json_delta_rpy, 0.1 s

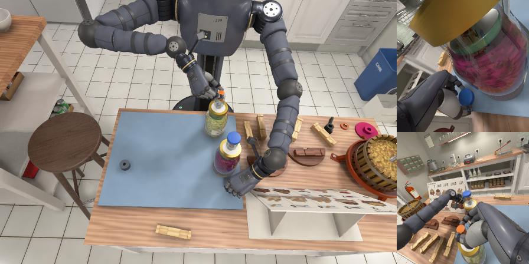R 451 73 274, -12 78 -61, 99 13 -2, 10, tips 15 27 124, 16 59 125, 7 45 63, -10 43 56, -22 42 51. L 703 181 29, 0 0 -100, -56 83 0, 27, tips 15 -17 125, 15 -73 126, 6 -44 75, -10 -40 66, -22 -39 60. Base. Camera 999 43 874, -53 -4 -85, -14 99 4

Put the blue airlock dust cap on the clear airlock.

{"right": {"position": {"x": 0.2, "y": 0.1, "z": -0.5}, "grip": 0.00}, "left": {"grip": 0.11, "thumb": {"thumb_x": 0.5, "thumb_y": -6.8, "thumb_z": -1.5}, "index": {"index_x": 0.9, "index_y": 5.8, "index_z": -1.9}, "middle": {"middle_x": 0.0, "middle_y": 0.0, "middle_z": -1.0}, "ring": {"ring_x": 0.0, "ring_y": 0.0, "ring_z": -1.4}, "little": {"little_x": 0.0, "little_y": 0.0, "little_z": -1.0}}}
